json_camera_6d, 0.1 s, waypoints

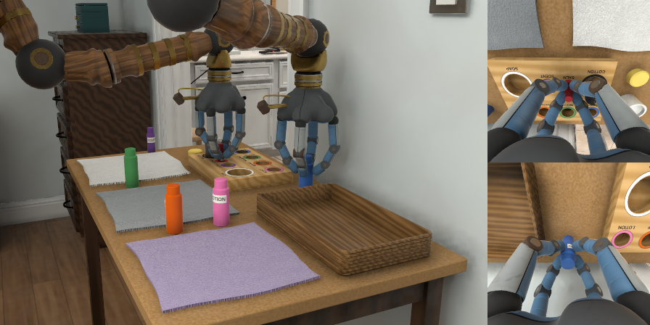R 140 9 1220, 0 96 27, 35 -26 90, 26, tips 0 -24 178, 22 0 178, 0 22 179, -24 -1 179. L -60 -30 1404, 0 96 27, -94 -9 33, 13, tips 0 16 179, 16 0 179, 0 -17 180, -17 0 178. Base. Camera 408, 0 -96 -27
{"right": {"position": [0.140, 0.009, 1.220], "rotation": [-0.938, -0.090, 0.334, 0.346, -0.257, 0.903], "gripper": 0.026, "thumb": [0.000, -0.024, 0.178], "index": [0.022, 0.000, 0.178], "middle": [0.000, 0.022, 0.179], "ring": [-0.024, -0.001, 0.179]}, "left": {"position": [-0.060, -0.030, 1.404], "rotation": [-0.344, 0.251, -0.905, -0.939, -0.088, 0.333], "gripper": 0.013, "thumb": [0.000, 0.016, 0.179], "index": [0.016, 0.000, 0.179], "middle": [0.000, -0.017, 0.180], "ring": [-0.017, 0.000, 0.178]}, "base": [0.000, 0.000, 0.000]}

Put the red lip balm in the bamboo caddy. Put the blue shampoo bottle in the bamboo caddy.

{"right": {"position": [0.140, 0.009, 1.221], "rotation": [-0.938, -0.089, 0.334, 0.345, -0.258, 0.902], "gripper": 0.012, "thumb": [0.001, -0.016, 0.175], "index": [0.014, 0.000, 0.174], "middle": [0.000, 0.009, 0.173], "ring": [-0.014, 0.000, 0.174]}, "left": {"position": [-0.060, -0.027, 1.405], "rotation": [-0.345, 0.260, -0.902, -0.939, -0.089, 0.333], "gripper": 0.000, "thumb": [0.000, 0.008, 0.175], "index": [0.003, 0.001, 0.173], "middle": [0.001, -0.004, 0.173], "ring": [-0.007, 0.000, 0.174]}, "base": [-0.001, 0.000, 0.000]}
